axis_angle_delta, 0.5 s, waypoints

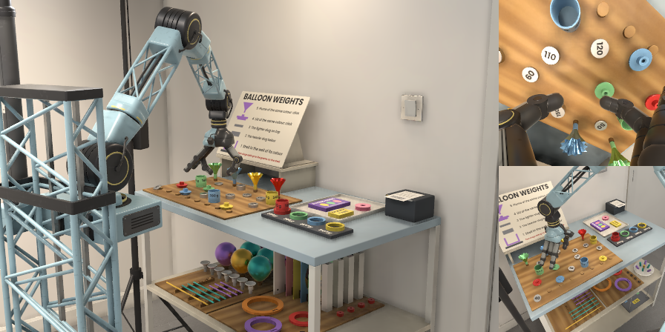R 755 135 88, 0 0 -100, -26 97 0, 55, tips 0 -40 163, 30 124 157, 0 38 166, -30 124 157. Camera -1037 -1296 584, 79 57 -20, 58 -81 -1

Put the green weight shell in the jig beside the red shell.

position: 4.5 13.5 -2.0; rotation: 0.50 -0.83 0.25 0.4; gripper: 5.5; thumb: 0.0 0.1 0.0; index: 0.0 -0.1 0.0; middle: 0.0 0.0 0.0; ring: 0.0 -0.1 0.0
